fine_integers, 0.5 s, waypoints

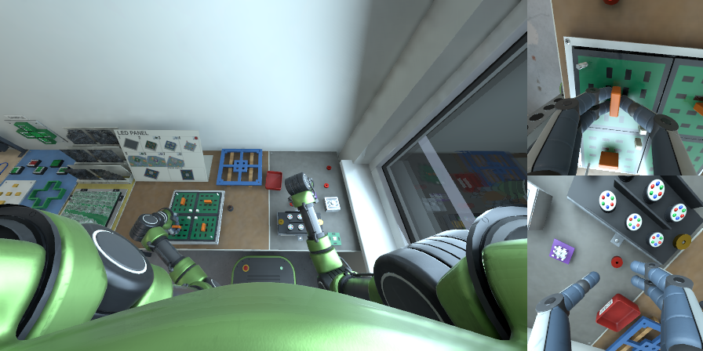R 430 -169 955, -3 4 -100, -62 78 5, 43, tips 0 -30 145, 12 29 147, -12 30 147. L 307 426 889, -6 1 -100, 100 -1 -6, 5, tips 0 12 144, 12 -11 146, -12 -10 146. Base. Head 0 60. Camera 98 0 1756, 50 0 -87, 0 -100 0
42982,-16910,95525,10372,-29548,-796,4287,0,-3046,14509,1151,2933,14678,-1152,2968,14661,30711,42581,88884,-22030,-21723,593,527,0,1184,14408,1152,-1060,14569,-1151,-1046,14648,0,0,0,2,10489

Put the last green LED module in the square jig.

43012,-16872,95534,10176,-29524,-850,4281,0,-2979,14507,1151,3012,14679,-1152,3013,14685,30738,42587,88761,-22106,-21733,636,3872,0,3475,14536,1152,-3046,14693,-1151,-3136,14673,-21,9,-7,-12,10487
